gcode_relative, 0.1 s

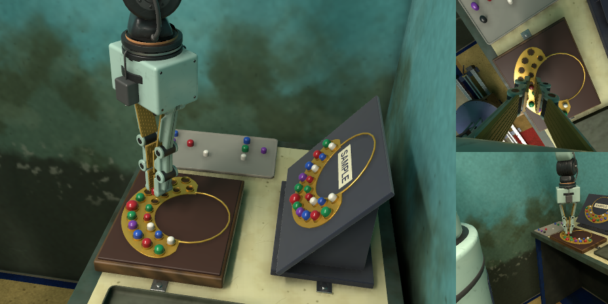R 717 267 74, 0 0 -100, 80 -61 0, 10. Camera 933 -467 639, -11 83 -55, 99 15 3

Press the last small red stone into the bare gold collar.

G91 G1 X-0.3 Y0.3 Z-5.2 A0.0 B0.0 C0.0 S0.4
